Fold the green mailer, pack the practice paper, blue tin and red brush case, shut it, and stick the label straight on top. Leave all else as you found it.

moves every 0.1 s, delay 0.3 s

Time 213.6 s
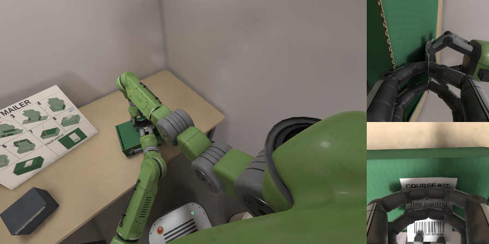C554 R449659359509598483588500547000t518493628i518504628m482506629r482494629e495596313 L457652345470537588483407533000t518505644i518493643m482495643r482507645e452639218

R503512498508499504500 L501498499t500500499i500501500m500501499r500500499
R503512498508499504500m500477484r500523484 Lt500503500i500498500m500499499r500504500
R503513499508500504500 Lt500510501i500492501m500494499r500509501
R502513499508500504500i500478486m500477484 Lt500512502i500489502m500493500r500509502
R502513499505500502500 Lt500508502i500489502m500493500r500507502
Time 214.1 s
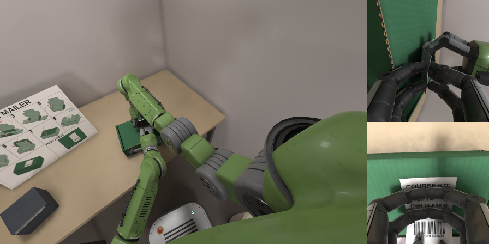C554 R449660360504600492588500547000t518494628i518504628m482506630r482494630e499603309 L457651345470537588483407533000t518507644i518491644m482491645r482507644e452641218

Rt501514491 Li500491502m500495500
Lm500496500r500502501
hold
Lr500501500
hold
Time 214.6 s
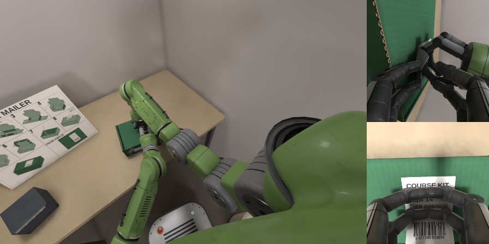C554 R449660360498600504588500547000t518494629i518504629m482505629r482495629e503610304 L457650346470536588483407533022t518518646i518481646m482481647r482517646e452641219

Li500495502r500501500
hold
Lm500499499
Li500496501m500499500
Li500497500m500499500
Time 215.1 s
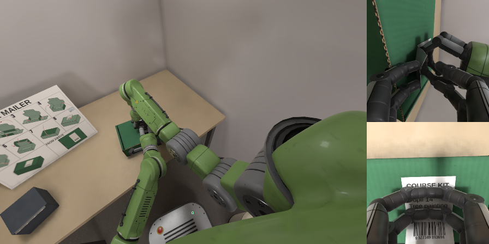C554 R449660360498600504588500547000t519494629i518504629m482505629r482495629e503610304 L457650346470536588483407533023t518518646i518479646m482480647r482518646e452641219

L502503497m500500501
L503502495
L503502494
L503501493
L505500488i500497500
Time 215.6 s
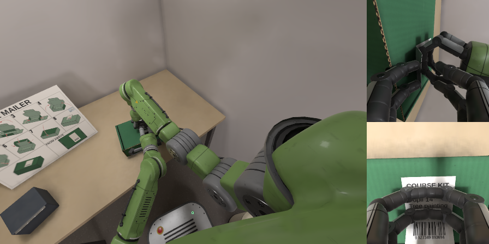C554 R448660360498600504588500547000t519494629i518504629m482505629r482495629e503610304 L457650345471537588483407533024t518518646i518479647m482481646r482518647e452641218

L505498482m500501499
L493493474498499499500i500503500m500501500
L478489469496499497500t500502500i500503500m500499500r500502500
L464488471492500495500m500498500
R502511499 L456489475488500494500t500504501i500499500m500497500r500504500
